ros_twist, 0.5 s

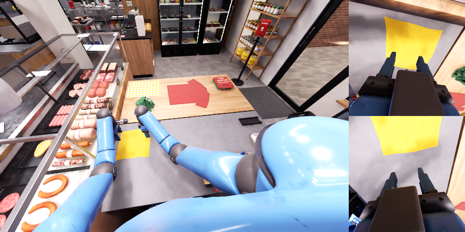R 589 -10 183, 1 0 -100, 97 -24 1, 56. L 640 188 181, 0 0 -100, 97 -24 0, 56. Base. Camera 103 -23 903, 60 -23 -77, -36 -93 0

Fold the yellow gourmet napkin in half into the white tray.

right_twist: {linear: {x: 0.001, y: -0.001, z: -0.018}, angular: {x: 0.00, y: 0.00, z: 0.00}}
right_gripper: {position: 0.056}
left_twist: {linear: {x: 0.001, y: -0.001, z: -0.018}, angular: {x: 0.00, y: 0.00, z: 0.00}}
left_gripper: {position: 0.056}
cmd_vel: {linear: {x: -0.001, y: 0.000}, angular: {z: 0.001}}
